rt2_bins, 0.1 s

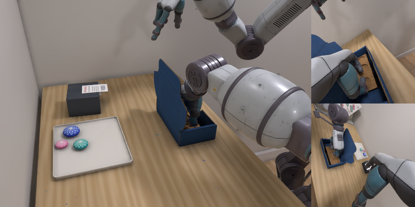R 615 -172 1058, 13 -20 -97, 57 81 -9, 86, tips 21 -14 152, 22 129 153, 8 55 93. L 541 69 825, 1 0 -100, -46 89 0, 8, tips 24 -38 133, 26 -79 135, 9 -54 93. Base. Camera 601 812 1321, 5 -86 -50, -100 -6 1

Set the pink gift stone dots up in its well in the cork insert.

0 128 128 128 128 128 128 72 128 128 128 128 128 128 128 128 128 126 132 142 128 128 130 238 128 128 128 128 128 128 128 128 128 128 128 128
